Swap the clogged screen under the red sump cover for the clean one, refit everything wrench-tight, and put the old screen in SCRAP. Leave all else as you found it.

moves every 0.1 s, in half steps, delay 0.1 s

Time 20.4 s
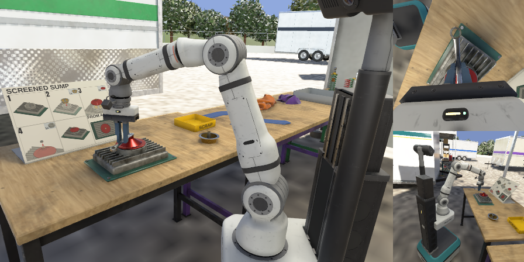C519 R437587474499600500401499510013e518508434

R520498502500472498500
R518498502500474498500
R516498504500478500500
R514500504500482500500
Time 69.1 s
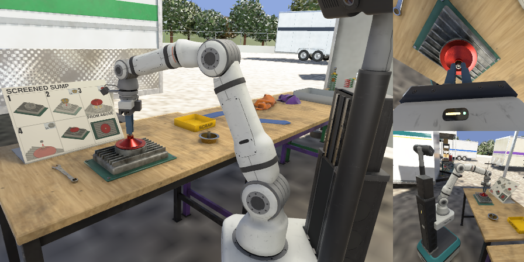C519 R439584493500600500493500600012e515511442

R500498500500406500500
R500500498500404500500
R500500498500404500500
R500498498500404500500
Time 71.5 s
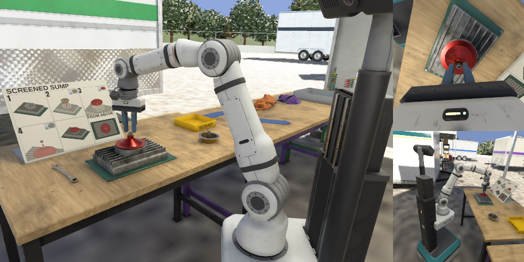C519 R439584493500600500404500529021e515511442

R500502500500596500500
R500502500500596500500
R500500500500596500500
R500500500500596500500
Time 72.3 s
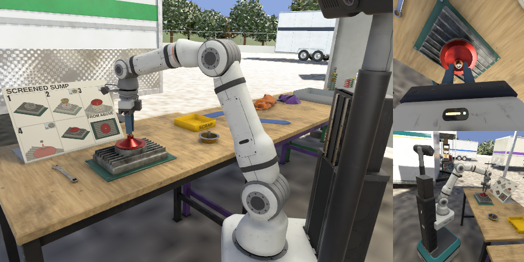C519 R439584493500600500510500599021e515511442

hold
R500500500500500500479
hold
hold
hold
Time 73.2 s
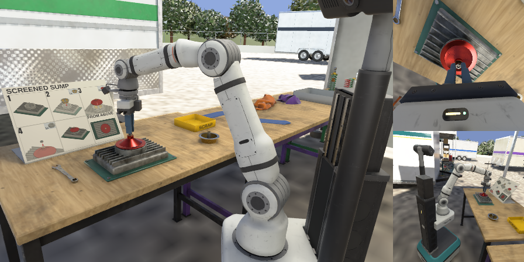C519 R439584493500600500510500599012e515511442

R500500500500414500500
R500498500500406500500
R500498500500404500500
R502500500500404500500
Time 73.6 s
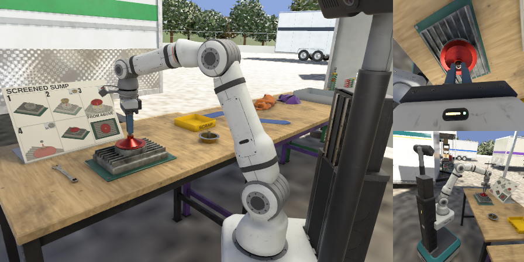C519 R438584493499600500452500588005e515511442

R500502500500404500500
R500500500500426500500
R500500500500464500500
hold
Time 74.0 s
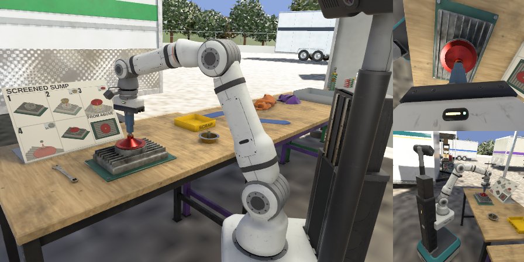C519 R439584493500600500411500546000e515511442

hold
R500496500500500500500
R500494500500500500524
hold
hold
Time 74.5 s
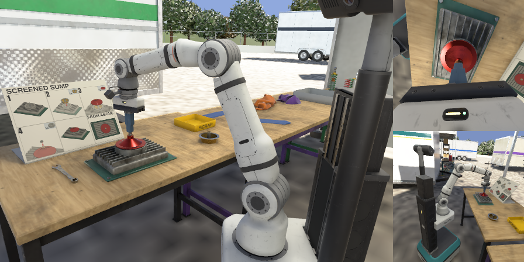C519 R439583493500600500411500545000e515511442

hold
hold
hold
hold
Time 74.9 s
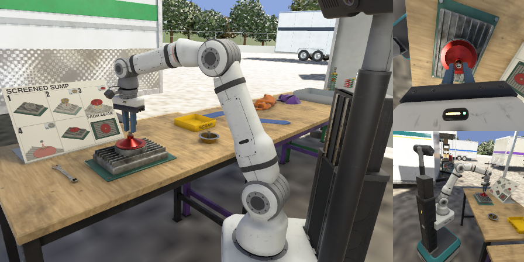C519 R439583493500600500411500545024e515511442

hold
R500500500500510500500
R500502500500520500500
R500502500500526500500
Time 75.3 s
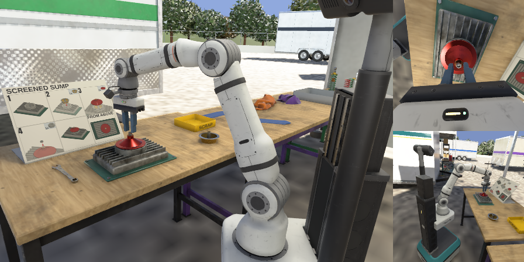C519 R439583493499600500413500549024e515511442

R500504500500526498500
R500506500500518498500
R500510500500508500500
hold
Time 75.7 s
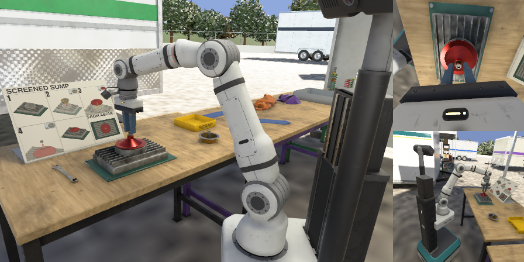C519 R438584493500600500421500562024e514511442

hold
hold
R500500500500500500476
hold
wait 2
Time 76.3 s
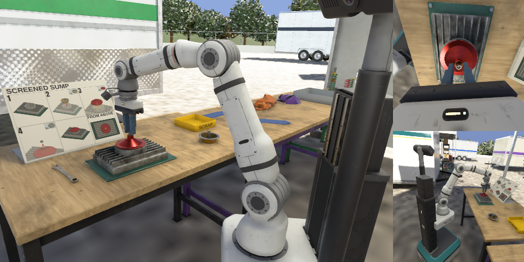C519 R439585493500600500422500562018e514511442

hold
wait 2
R500496500
R500494500
R500492500
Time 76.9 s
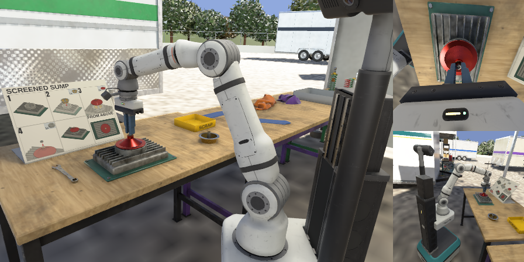C519 R438585493500600500422500562012e514511442

hold
hold
hold
R504484502
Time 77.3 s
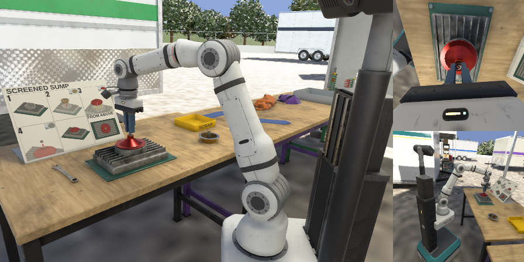C519 R438584493500600500422500562012e515511442

R508472508500504500500
R528474524500514500500
R549488541500526500500
R569504557500544500500
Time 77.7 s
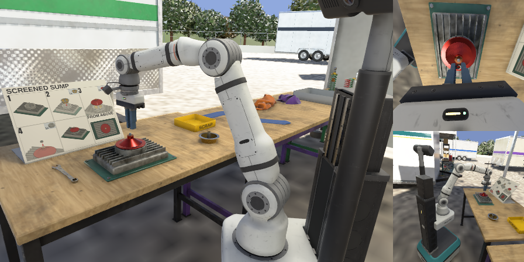C519 R441580495500600500425500566012e516510442

R577518563502560500500
R579532565502566498500
R577538563500568498500
R575544563500568500500
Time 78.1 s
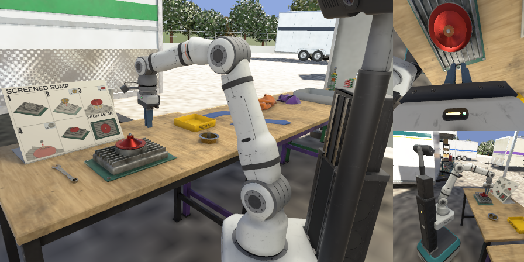C519 R456583508500600500455500589012e522509445

R573550561500568500500
R569558557502568500500
R563566551502566498500
R553572541500558498500
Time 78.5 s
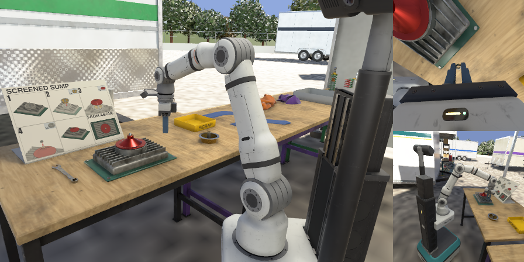C519 R471594521500600500504500600012e526510451

R541574533500548500500
R524562520502530500500
R510546508502514500500
R502530500
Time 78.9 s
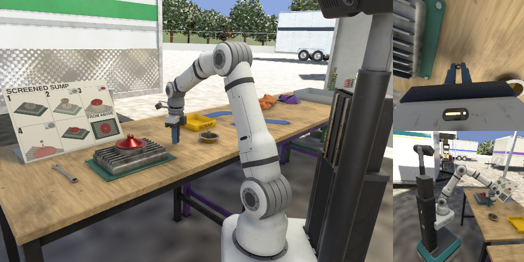C519 R479609528500600500538500593012e525513457

R500520500
R500510500
R500504500500500500512
hold
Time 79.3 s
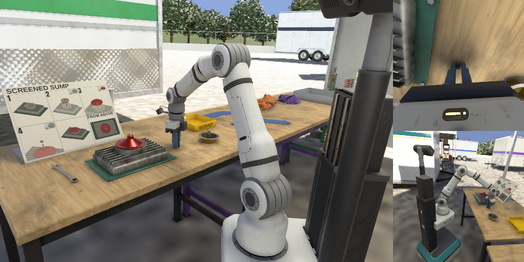C519 R480613528500600500539500592012e525513459

hold
hold
hold
hold
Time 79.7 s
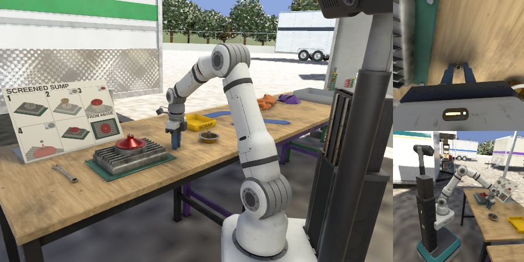C519 R480614528500600500540500592024e525514459

R500482500
R498464498500500500520
R492440494502502502500
R484424488504504506500
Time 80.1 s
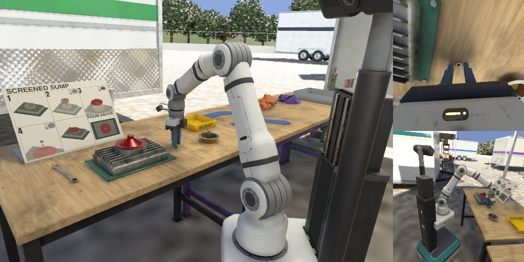C519 R479609528500600500540500592028e525513458

R468414475506506510500
R453414463506508512500
R439422451508510514500
R431434445508510514500
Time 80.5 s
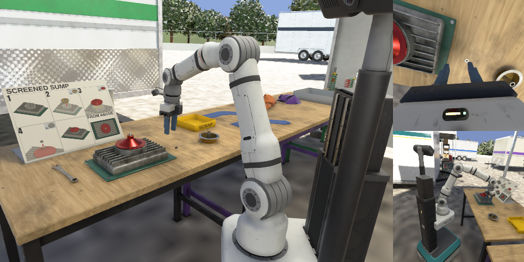C519 R470589520492599506545498589044e529507446

R425448437508510516500
R419458435508510516500
R419470431508510516500
R417480429506508516500
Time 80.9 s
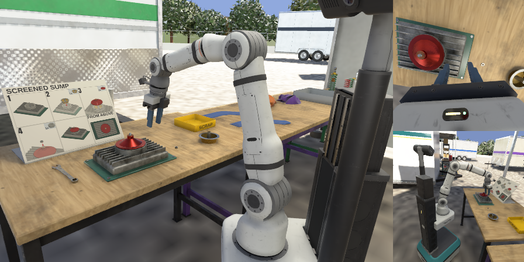C519 R456581508483598513551498586044e531505439

R423494435504506514500
R433508443504506510500
R451516459502504506500
R470516474
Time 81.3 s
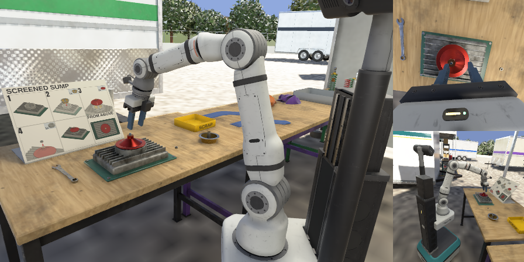C519 R441580495476595517555499583044e530505433

R488510488500500502500
R496506496
hold
hold
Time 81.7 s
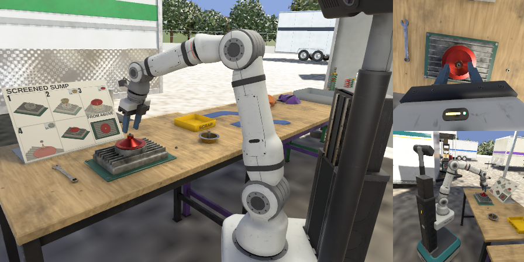C519 R439582493475595518556500583044e528505433

R500514500
R500528500
R500534500
R500526500
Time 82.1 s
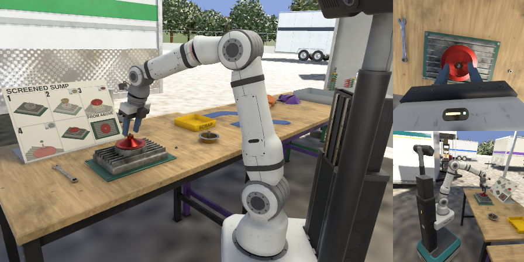C519 R438586493475595517556500583044e528505433

R500514500
hold
R500500500
R500500500500500500460
R500500500500500500460
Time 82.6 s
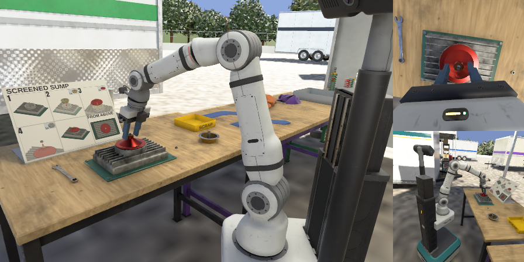C519 R438589493475595517556500583044e527505434

R500500500500500500460
R502500500500500500466
hold
hold
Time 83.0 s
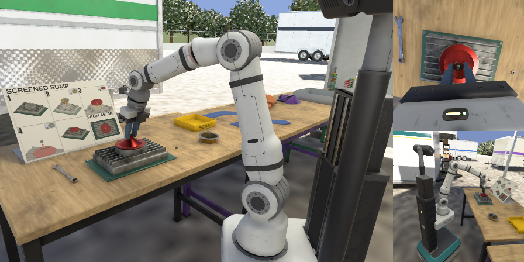C519 R438589493474595517556500583024e527505434

R500500500
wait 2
R500484500
R500468500
R500452500
R500446500
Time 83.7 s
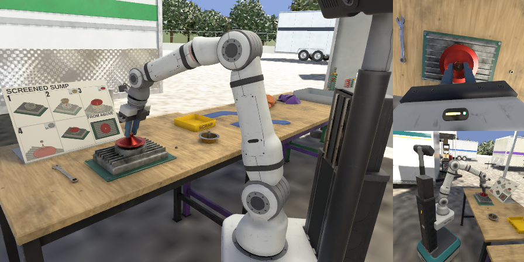C519 R438586493475595517556500583024e528505433

R500444504
R504450514
R517464540500504500500
R529478568500508500500
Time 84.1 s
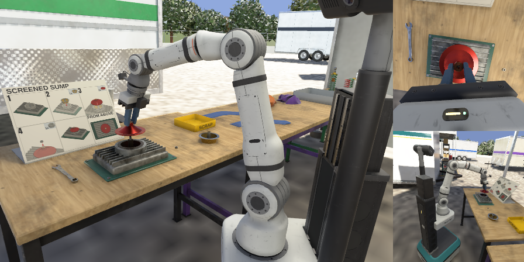C519 R439575494475595517556500583024e529505433

R535494589500514500500
R540506599500518500500
R542518601500520498500
R542524601500518498500
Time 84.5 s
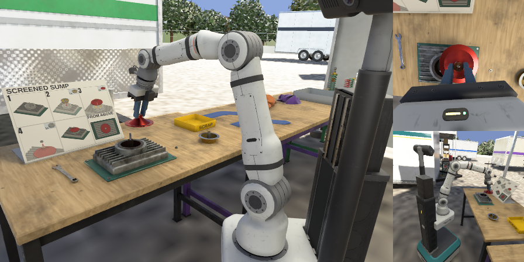C519 R445573511476595519563500578024e528506439

R540532599500518500500
R542536599502520500500
R542542595502520500500
R537546591502520500500
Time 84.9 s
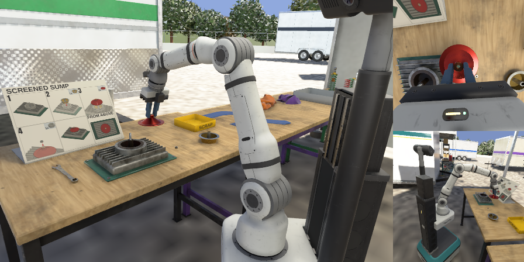C519 R453579532480595521573500568024e524510450

R535556587502520500500
R533562581502518500500
R529570568502516500500
R521570552502512500500
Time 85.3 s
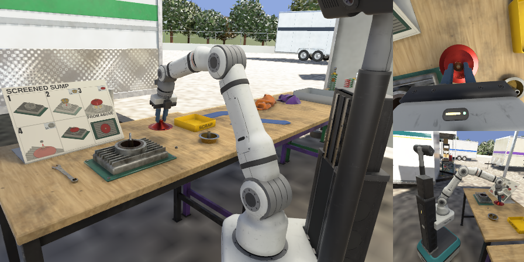C519 R461591551483595525582500558024e522516461

R512560530
R506546512500502500500
R502532502
R500522500
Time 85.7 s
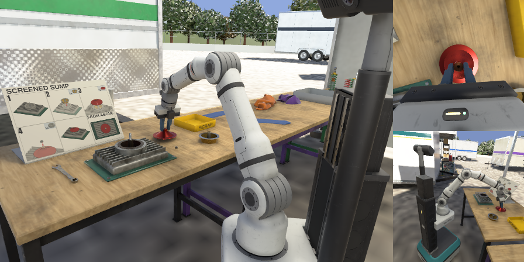C519 R464604558484595526585500553024e520520468

R500512500
R500504500500500500520
hold
hold
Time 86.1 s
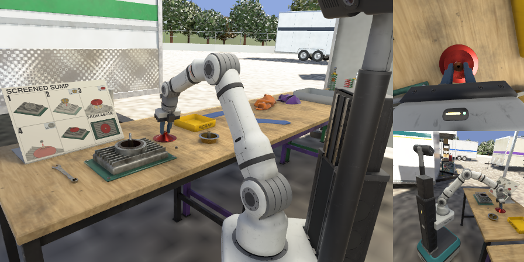C519 R464607559484595526585500553024e519521469

hold
hold
hold
hold
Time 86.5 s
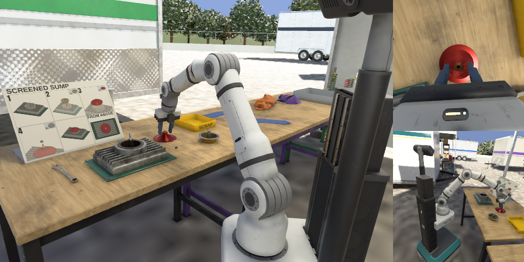C519 R464607559484595526585500553044e519521469

hold
R500484500
R500464498500500500494
R496442488500498502500
R490428474500494502500
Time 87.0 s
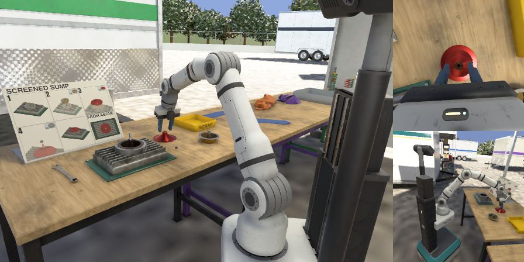C519 R464602558484595526585500553044e520520468

R479422452500488500500
R471424432502484500500
R465436415502482502500
R463448407500480502500
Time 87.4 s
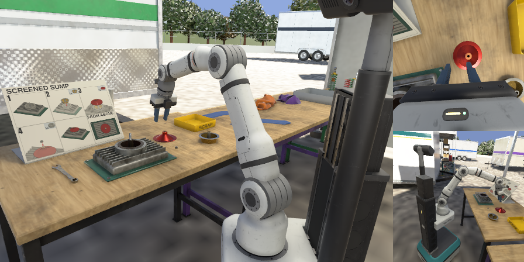C519 R459586547481595526580500561038e522515460

R460462403500480502500
R458470401500480502500
R458478397500480502500
R458486395502480502500
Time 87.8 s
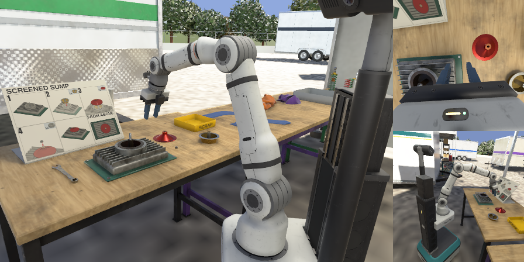C519 R451579526476594523570500571038e526509447

R458496395502480502500
R458504397502480502500
R461516407500484502500
R467522419500488502500
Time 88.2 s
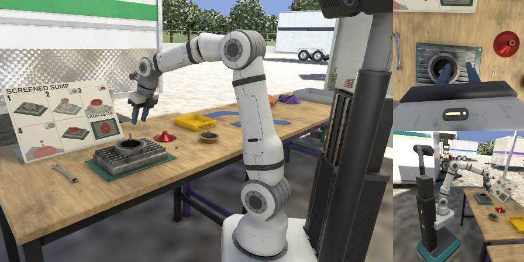C519 R443579504472594521559499581038e529505436

R477524442
R487520464500496500500
R494512484
hold
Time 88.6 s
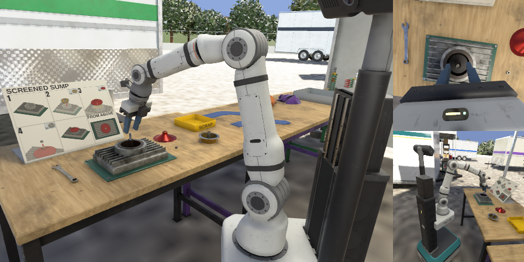C519 R439583493471593520556499583038e530504432

hold
R500500500
R500502500
R500514500
R502530500
R502540500
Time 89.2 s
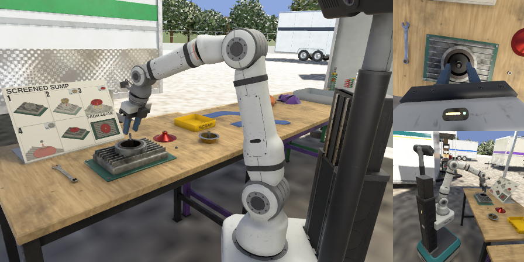C519 R438584493470593520556500583038e530504432

R502542500
R500538500
R500528500
R500514498
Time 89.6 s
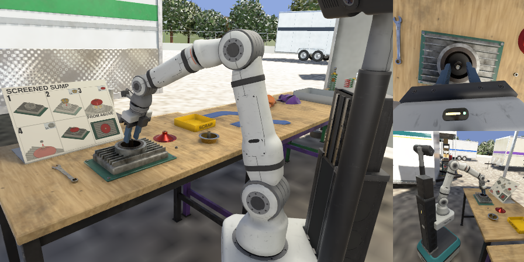C519 R439593493470593520556500583038e528505433

hold
hold
R500498500500500500462
hold
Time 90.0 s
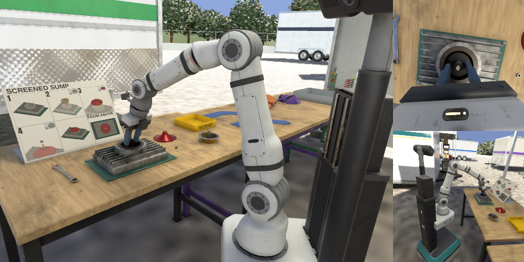C519 R439595493470593520556500583038e527505434

hold
hold
hold
hold
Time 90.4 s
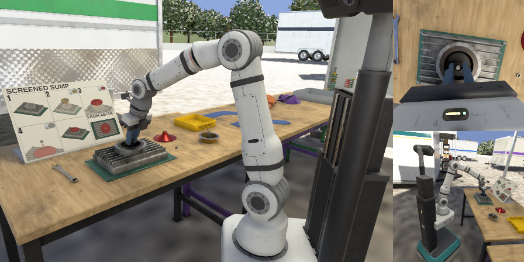C519 R439595493470593520556500583019e527505434

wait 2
R500484500
R500466500
R500450500
R500446500
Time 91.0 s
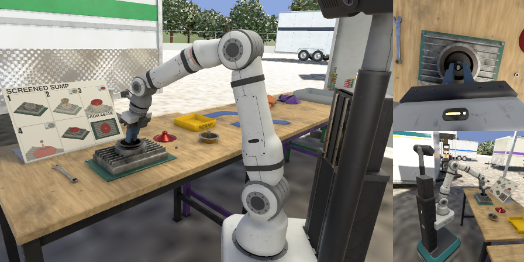C519 R439591493470593520556500583019e528505433

R500444502
R500444502
R502444504
R508448512
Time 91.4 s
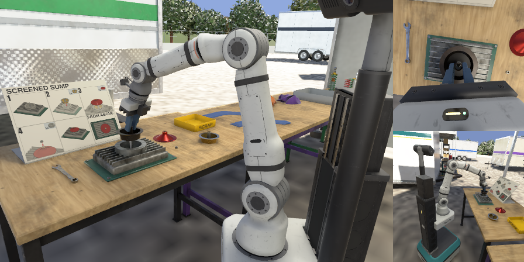C519 R439580493470593520556500583019e531504431

R521458538500502500500
R535470565498506500500
R547482587498512500500
R556490597500516498500
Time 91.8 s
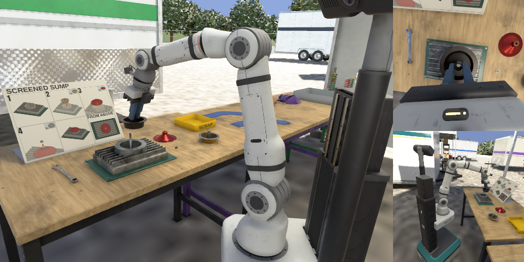C519 R443571500471593520557500582019e532504432

R558494601500518498500
R558498601500520498500
R558502601500522498500
R560504601500522498500
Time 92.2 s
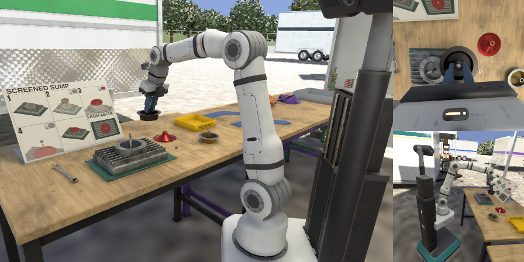C519 R454569521474594522567501574019e531506440

R560508603500522498500
R558508603500522500500
R558510601502522500500
R558512599502520500500
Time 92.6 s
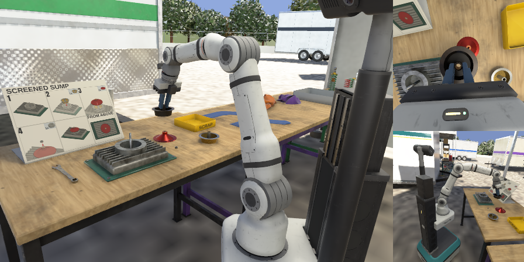C519 R466571543479594525578501563019e529509451

R558514599502520498500
R556516601502522500500
R556518601502522500500
R558518599502520500500
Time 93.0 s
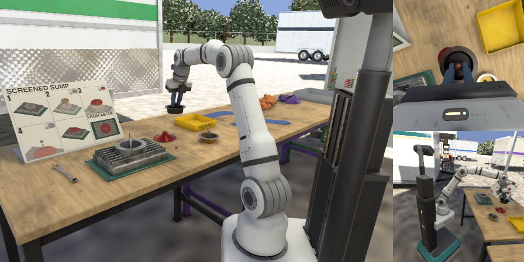C519 R477574564483594529586500550019e528515464

R558522599502520500500
R558526599502522500500
R556530597502522500500
R553534593504518500500
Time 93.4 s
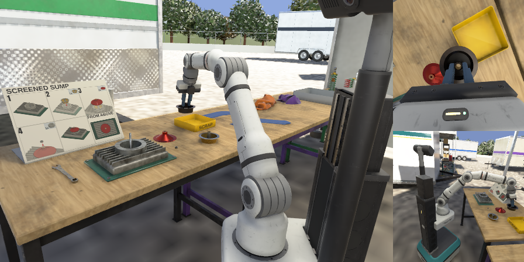C519 R489578585488594531593500537019e528526480

R547542583504514500500
R539546569502510500500
R525542546
R514532524
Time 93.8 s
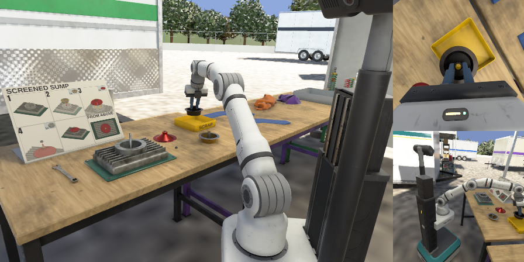C519 R498587603491594534596499526019e529541495

R504516508
hold
hold
R500500498
